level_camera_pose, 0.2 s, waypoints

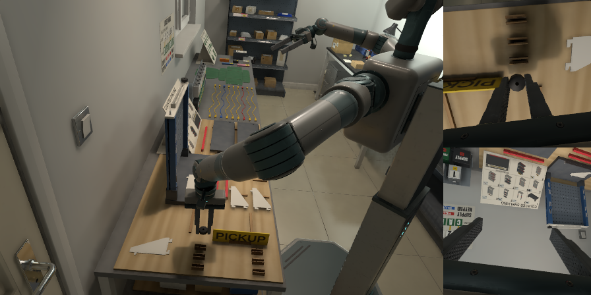R 328 361 1604, -85 47 -25, 22 -13 -97, 126. L -7 788 719, 0 100 0, -100 0 -4, 28. Base. Camera 861, 4 53 85, 100 -7 0
R582590651415547475522487403126 L498697430500600500400500496028 B500500500

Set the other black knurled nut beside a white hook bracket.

L497694438500600500400500496000
